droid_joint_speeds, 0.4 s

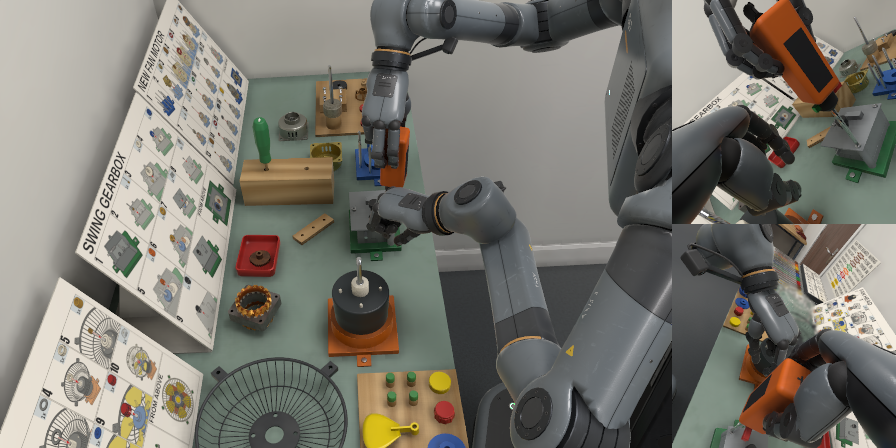R joints 27 44 -28 127 77 -83 -23, 445 -64 245, -2 0 -100, 7 100 0, 36, tips 17 20 123, 26 71 124, 6 73 125, -14 43 56. L joints 19 53 -71 131 -21 -59 76, 429 34 151, 30 -12 -95, -88 34 -32, 9, tips 17 -29 124, 25 -64 125, 6 -44 75, -13 -40 67. Torso joints 771. Base. Camera 275 794 933, 22 -68 -70, -96 -26 -6

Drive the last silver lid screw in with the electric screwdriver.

[0.00, 0.00, 0.00, 0.00, 0.00, 0.00, 0.00, 0.78, 0.000, 0.000, 0.000, 0.000, 0.000, 0.000, 0.000, 0.000, 0.000, 0.000, 0.000, 0.000, 0.00, 0.00, 0.00, 0.00, 0.00, 0.00, 0.00, 0.91, 0.000, 0.000, 0.000, 0.000, 0.000, 0.000, 0.000, 0.000, 0.000, 0.000, 0.000, 0.000, 0.000, 0.000, 0.000, 0.000]
